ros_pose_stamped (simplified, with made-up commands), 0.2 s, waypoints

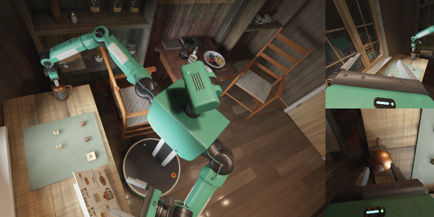R 307 -841 194, 0 -3 -100, 31 95 -3, 65. L 490 46 615, 40 -91 -7, -85 -34 -40, 110. Base. Camera 565 76 1311, -52 -22 -83, -67 70 24
right_pose: {position: {x: 0.3070, y: -0.8410, z: 0.1944}, orientation: {x: 0.159, y: 0.987, z: -0.013, w: 0.000}}
right_gripper: {position: 0.0645}
left_pose: {position: {x: 0.4899, y: 0.0465, z: 0.6148}, orientation: {x: 0.518, y: -0.518, z: 0.634, w: 0.247}}
left_gripper: {position: 0.1100}
base: {forward: 0.0000, left: 0.0000, turn_left: 0.000}

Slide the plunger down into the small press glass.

right_pose: {position: {x: 0.2980, y: -0.8227, z: 0.2451}, orientation: {x: 0.158, y: 0.981, z: -0.100, w: 0.054}}
right_gripper: {position: 0.0813}
left_pose: {position: {x: 0.4895, y: 0.0469, z: 0.6149}, orientation: {x: 0.517, y: -0.518, z: 0.635, w: 0.247}}
base: {forward: 0.0002, left: -0.0005, turn_left: 0.000}
